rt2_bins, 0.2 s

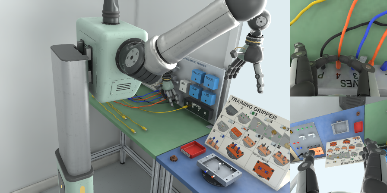R 478 -312 1337, 0 0 -100, 0 100 0, 126, tips 0 -75 145, 23 74 147, 0 74 147, -23 74 147. L 617 379 924, 11 1 -99, -8 100 0, 1, tips 0 10 129, 23 -92 138, 0 -8 130, -23 -92 137. Base. Camera -353 -964 1707, 47 78 -42, 87 -49 6

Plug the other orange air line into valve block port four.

0 128 128 128 128 128 128 0 128 128 128 128 128 128 128 128 128 128 128 128 130 129 129 130 121 127 255 128 127 127 128 128 128 128 130 127 128 129 129 128 128 128
